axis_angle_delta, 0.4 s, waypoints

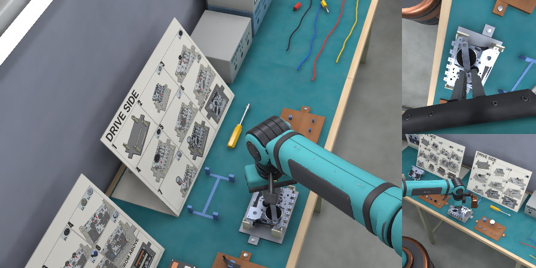R 593 -154 845, 0 0 -100, 65 76 0, 11. Camera 178 419 2014, 45 -42 -79, -77 -63 -10

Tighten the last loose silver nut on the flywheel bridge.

position: 0.2 0.6 0.1; rotation: 0.00 0.00 1.00 41.0
